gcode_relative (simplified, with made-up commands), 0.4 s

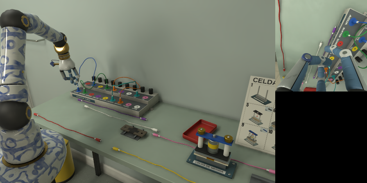R 509 227 162, 11 -1 -99, 97 -22 11, 23, tips 0 21 120, 17 9 147, -16 10 146. Base. Camera -261 -752 626, 75 52 -41, 55 -83 -5

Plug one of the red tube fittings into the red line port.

G91 G1 X-61.4 Y28.0 Z-0.6 A3.5 B13.1 C-21.2 S23.9
